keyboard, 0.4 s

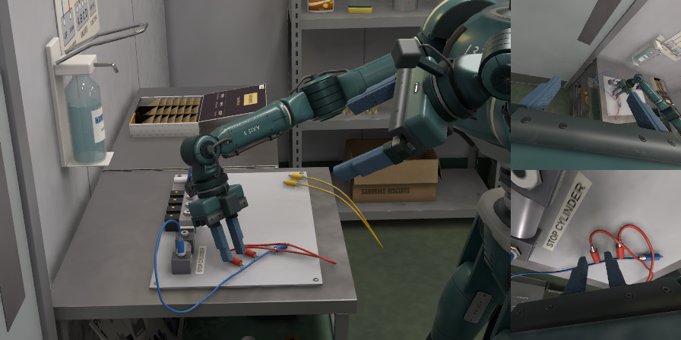R -63 759 1370, 27 93 -24, 65 0 76, 28. L 109 349 909, -75 53 40, 22 -37 90, 110. Base. Camera 795, -1 39 92, 100 3 0

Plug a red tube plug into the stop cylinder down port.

R> f11
